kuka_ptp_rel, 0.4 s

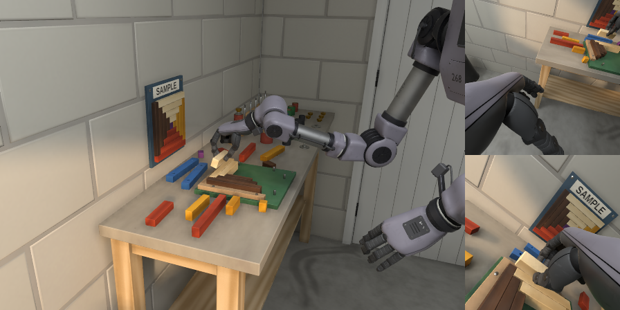R joints 13 7 96 -16 -59 27, 589 -375 952, 26 -12 -96, 87 -39 29, 17, tips 15 31 125, 22 64 125, 5 63 126, -12 42 56, -28 39 51. L joints -34 12 135 -145 70 -153, 236 67 929, -19 -63 -75, -96 -5 29, 96, tips 15 12 123, 26 -105 124, 5 -106 125, -16 -106 122, -40 -102 103. Torso joints 760. Base. Camera 630 756 1387, -6 -93 -36, -100 6 2

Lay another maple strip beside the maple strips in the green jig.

R: PTP_REL {A1 -0.09, A2 0.19, A3 0.10, A4 0.13, A5 -0.04, A6 -0.01}
R: GRIP(2.4)
L: PTP_REL {A1 -0.15, A2 -0.43, A3 0.00, A4 -0.15, A5 0.06, A6 -0.31}
SET_base({forward -14.6, left -14.6, turn_left -0.02})
